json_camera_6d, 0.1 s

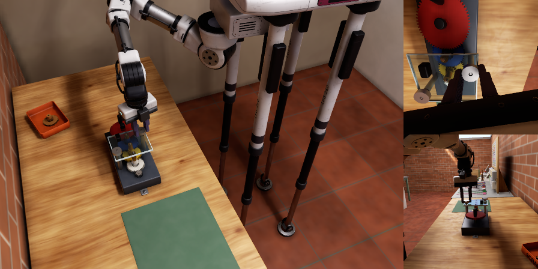R -196 -15 1208, -1 69 73, 81 -42 41, 27. Base. Camera 1850, 1 -69 -73
{"arm": {"position": [-0.196, -0.015, 1.208], "rotation": [-0.588, -0.591, 0.552, 0.809, -0.421, 0.411], "gripper": 0.027}, "base": [0.000, 0.000, 0.000]}

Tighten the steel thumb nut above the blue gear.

{"arm": {"position": [-0.197, -0.014, 1.209], "rotation": [-0.584, -0.590, 0.558, 0.811, -0.414, 0.412], "gripper": 0.038}, "base": [0.000, 0.000, 0.000]}
